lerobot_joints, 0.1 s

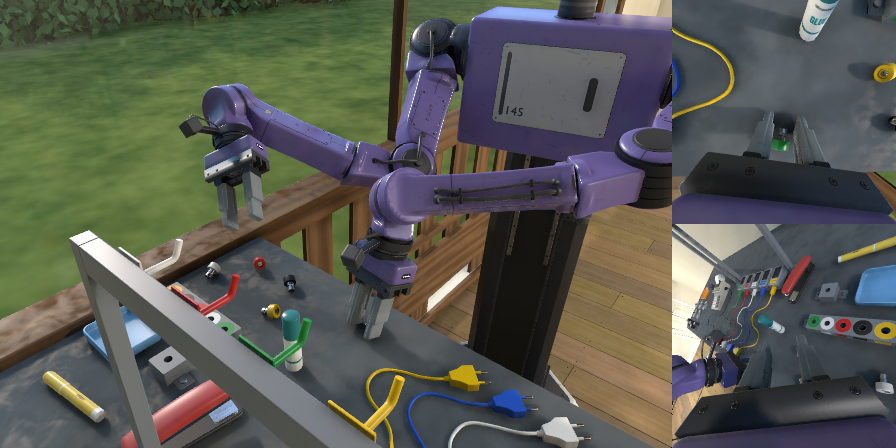R joints 50 -14 -127 99 -56 157 -110, 589 -351 163, 60 56 -57, 32 -82 -47, 36. L joints 77 -10 87 55 42 83 25, 564 -147 17, 29 -11 -95, -35 -94 0, 30. Torso joints 783. Camera 1092 118 548, -74 -44 -51, -51 86 -1
{"right_j1.pos": 49.5, "right_j2.pos": -13.5, "right_j3.pos": -127.0, "right_j4.pos": 98.6, "right_j5.pos": -56.5, "right_j6.pos": 157.0, "right_j7.pos": -109.6, "right_grip.pos": 39, "left_j1.pos": 77.1, "left_j2.pos": -9.9, "left_j3.pos": 87.1, "left_j4.pos": 55.4, "left_j5.pos": 42.0, "left_j6.pos": 83.0, "left_j7.pos": 25.1, "left_grip.pos": 32, "t1.pos": 783.3}

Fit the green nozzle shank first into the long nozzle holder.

{"right_j1.pos": 49.5, "right_j2.pos": -13.5, "right_j3.pos": -127.0, "right_j4.pos": 98.6, "right_j5.pos": -56.5, "right_j6.pos": 157.0, "right_j7.pos": -109.6, "right_grip.pos": 39, "left_j1.pos": 77.1, "left_j2.pos": -10.0, "left_j3.pos": 87.1, "left_j4.pos": 55.4, "left_j5.pos": 42.0, "left_j6.pos": 83.0, "left_j7.pos": 25.1, "left_grip.pos": 7, "t1.pos": 783.3}
